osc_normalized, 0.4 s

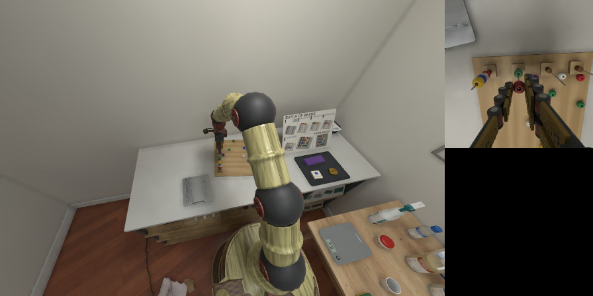R 672 76 970, 0 0 -100, 99 -16 0, 20. Base. Head -11 51. Camera 55 178 1746, 62 -12 -78, -19 -98 0

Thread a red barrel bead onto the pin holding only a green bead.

[0.006, 0.001, -0.362, -0.002, 0.002, 0.000, 0.76, 0.000, 0.000, 0.000, 0.000, 0.000]
